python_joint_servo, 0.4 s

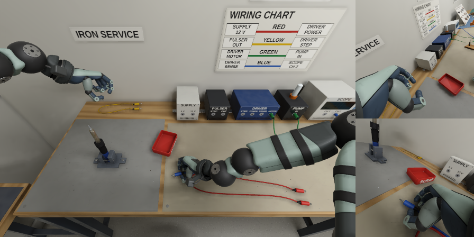R joints 112 32 45 132 14 33 -20, 398 -7 7, -13 47 -87, 96 27 0, 12, tips 14 22 90, 15 57 92, 5 37 62, -9 33 55. L joints 155 30 1 86 -22 -48 -15, 542 234 259, -19 -40 -90, -90 43 -1, 11, tips 14 -23 91, 14 -56 92, 6 -37 62, -8 -34 55. Torso joints 636. Base. Head 0 45. Camera 136 2 569, 70 0 -71, 0 -100 0
right.servo_j([1.951, 0.562, 0.793, 2.300, 0.236, 0.583, -0.345])
right.gripper.move(0.012)
right.move_thumb(0.014, 0.022, 0.090)
right.move_index(0.015, 0.057, 0.092)
right.move_middle(0.005, 0.037, 0.062)
right.move_ring(-0.009, 0.033, 0.055)
left.servo_j([2.699, 0.523, 0.023, 1.509, -0.376, -0.834, -0.267])
left.gripper.move(0.011)
left.move_thumb(0.014, -0.023, 0.091)
left.move_index(0.014, -0.056, 0.092)
left.move_middle(0.006, -0.037, 0.062)
left.move_ring(-0.008, -0.034, 0.055)
torso.move(0.636)
base.move(0.000, 0.000, 0.000)
head.move(0.000, 0.787)

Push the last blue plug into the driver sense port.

right.servo_j([1.906, 0.537, 0.789, 2.277, 0.207, 0.611, -0.370])
right.move_thumb(0.014, 0.023, 0.091)
right.move_index(0.014, 0.057, 0.091)
right.move_ring(-0.009, 0.034, 0.055)
left.servo_j([2.697, 0.523, 0.024, 1.506, -0.377, -0.835, -0.267])
left.move_thumb(0.013, -0.022, 0.090)
